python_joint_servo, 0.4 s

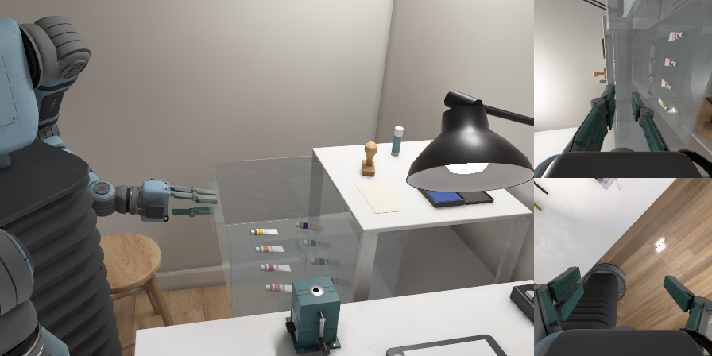R joints 70 0 45 0 -115 0, 553 -212 318, 0 0 -100, 0 -100 0, 120. L joints -45 4 117 -91 -47 16, 232 389 186, 70 70 -16, -11 -11 -99, 25. Torso joints 345. Camera 861 -308 773, -49 73 -49, 83 56 2
right.servo_j([1.218, 0.000, 0.792, -0.001, -2.011, -0.001])
right.gripper.move(0.120)
left.servo_j([-0.791, 0.074, 2.049, -1.596, -0.813, 0.284])
left.gripper.move(0.025)
torso.move(0.345)

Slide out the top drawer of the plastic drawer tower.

right.servo_j([1.214, 0.001, 0.799, 0.001, -2.013, -0.002])
left.servo_j([-0.799, 0.073, 2.072, -1.565, -0.809, 0.250])
left.gripper.move(0.046)
